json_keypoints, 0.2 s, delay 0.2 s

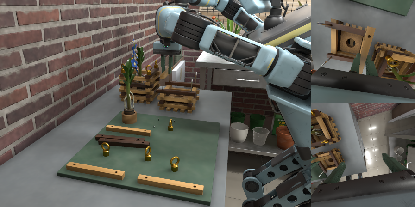R 534 -284 287, 0 0 -100, 0 -100 0, 110. L 529 -4 153, 0 0 -100, 100 1 0, 17. Base. Camera 253 1066 433, 27 -89 -36, -96 -29 0
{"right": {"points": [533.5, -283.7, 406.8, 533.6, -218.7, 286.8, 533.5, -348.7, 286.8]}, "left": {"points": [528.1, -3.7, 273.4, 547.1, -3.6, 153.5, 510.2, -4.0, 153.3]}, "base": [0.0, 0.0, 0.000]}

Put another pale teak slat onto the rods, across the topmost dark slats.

{"right": {"points": [533.5, -283.8, 406.7, 533.6, -218.8, 286.7, 533.6, -348.8, 286.7]}, "left": {"points": [529.7, -3.2, 269.7, 540.2, -3.2, 149.7, 520.2, -3.4, 149.6]}, "base": [0.0, -0.1, 0.000]}
